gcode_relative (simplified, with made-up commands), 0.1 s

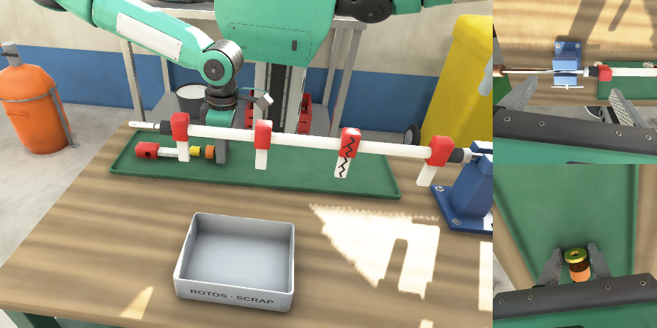R 478 -15 22, 1 0 -100, 99 17 1, 40. L 507 474 264, 0 0 -100, 0 -100 0, 110. Camera 1035 193 454, -76 -21 -62, -29 96 3

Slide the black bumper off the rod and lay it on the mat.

T1 G91 G1 X0.1 Y-0.5 Z15.4
